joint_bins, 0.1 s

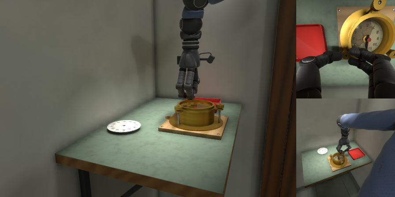R joints 127 18 -122 101 -65 31 38, 761 -37 84, 0 0 -100, -66 75 0, 14, tips 0 -20 158, 15 16 160, -15 18 160. Torso joints 450. Base. Camera 41 374 279, 92 -31 -23, -33 -94 -3

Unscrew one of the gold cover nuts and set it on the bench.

131 126 123 128 134 130 92 0 128 128 128 128 128 128 128 128 128 129 128 128 128
